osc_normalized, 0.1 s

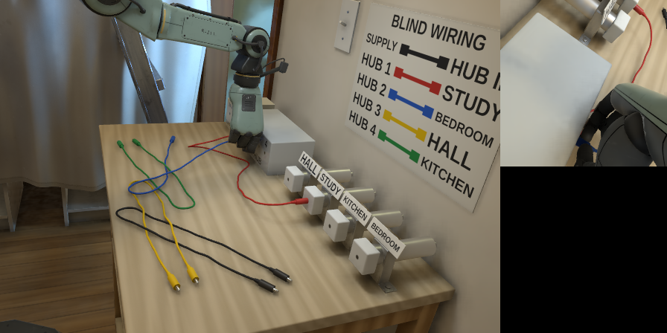R 687 95 882, 2 52 -86, -11 -85 -52, 0, tips 21 44 127, 25 67 130, 8 54 76, -14 52 67. Base. Camera 314 -866 1315, 35 83 -44, 94 -34 11

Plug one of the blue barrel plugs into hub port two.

[0.025, 0.007, 0.002, 0.000, 0.000, 0.000, 1.00, 0.006, -0.003, 0.008, 0.001, 0.001, -0.006, 0.000, 0.000, 0.000, 0.000, 0.000, 0.000, 0.000, 0.000, 0.000]
